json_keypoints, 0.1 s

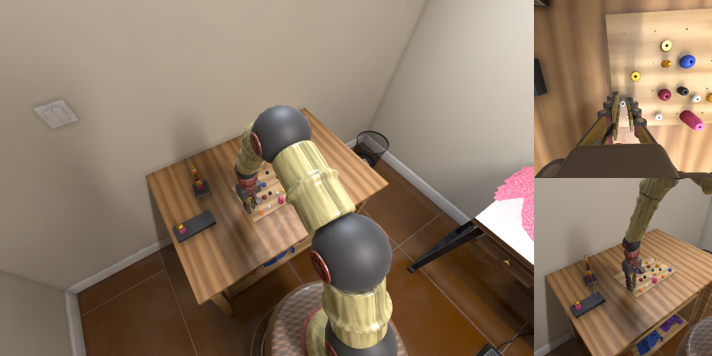R 576 154 30, 0 0 -100, 38 -93 0, 13. Base. Camera 51 181 977, 57 -11 -81, -18 -98 0
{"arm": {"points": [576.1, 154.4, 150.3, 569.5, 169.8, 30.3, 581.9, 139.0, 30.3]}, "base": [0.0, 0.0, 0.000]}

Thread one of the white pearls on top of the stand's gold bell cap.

{"arm": {"points": [576.0, 154.8, 154.3, 571.2, 165.9, 34.4, 580.2, 143.9, 34.3]}, "base": [0.2, -0.1, 0.000]}
